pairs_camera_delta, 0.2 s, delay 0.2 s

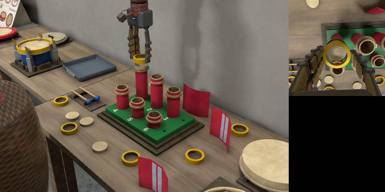R -13 -157 1286, 3 87 50, 67 35 -65, 60. Base. Camera 732, -2 -87 -50

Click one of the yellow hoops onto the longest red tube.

position x=+0 y=+8 z=+4 rotation rx=-0.1 ry=-0.1 rz=+0.2 grip=-8 | base forward=+0 left=+0 turn_left=+0.0
